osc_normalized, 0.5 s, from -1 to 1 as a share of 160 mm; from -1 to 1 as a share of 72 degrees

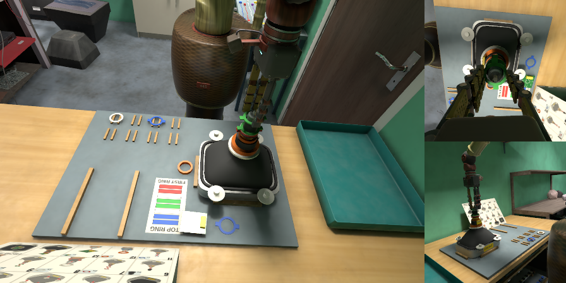R 620 178 1053, -1 0 -100, 97 25 -1, 42. Base. Camera 1040 96 1400, -66 -1 -75, -13 99 10

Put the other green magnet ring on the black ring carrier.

[-0.002, 0.001, -0.049, 0.000, 0.000, 0.000, 0.48, 0.000, 0.000, 0.000]
